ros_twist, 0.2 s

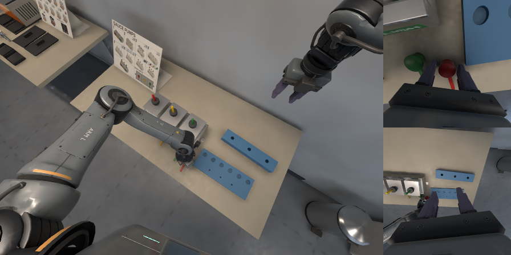R 570 -180 459, 0 0 -100, -2 -100 0, 46. L 325 88 20, 1 0 -100, -57 -82 0, 51. Base. Head 19 69. Camera 213 18 868, 34 12 -93, 32 -95 0

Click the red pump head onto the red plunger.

right_twist: {linear: {x: 0.000, y: 0.000, z: 0.000}, angular: {x: 0.00, y: 0.00, z: 0.00}}
right_gripper: {position: 0.046}
left_twist: {linear: {x: 0.000, y: 0.002, z: -0.009}, angular: {x: 0.01, y: 0.01, z: 0.00}}
left_gripper: {position: 0.050}
cmd_vel: {linear: {x: 0.000, y: 0.000}, angular: {z: 0.00}}
head: {pan: 0.00, tilt: 0.00}
